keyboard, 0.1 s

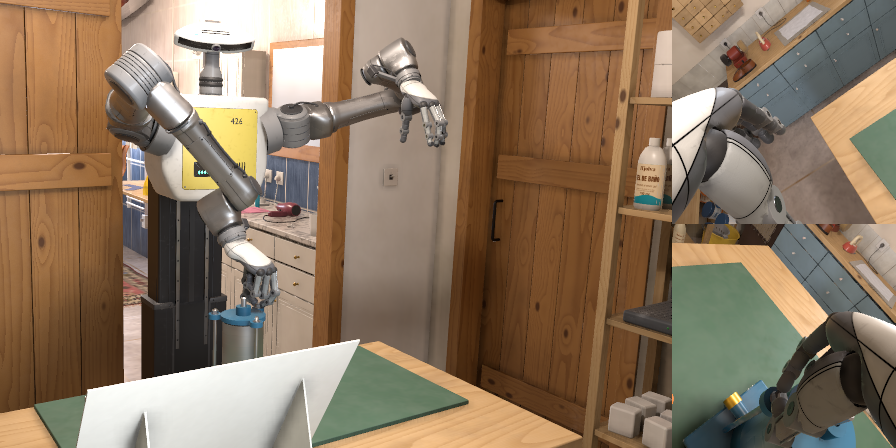R -155 441 1533, -1 100 0, 84 0 -54, 0, tips 18 40 122, 21 62 123, 7 49 68, -11 47 60. L 202 73 1780, 0 100 0, -56 0 83, 104, tips 9 10 133, 25 -112 135, 7 -113 135, -11 -113 131. Base. Camera 626, 1 16 99, 100 -4 0

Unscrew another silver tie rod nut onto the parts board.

R> q1
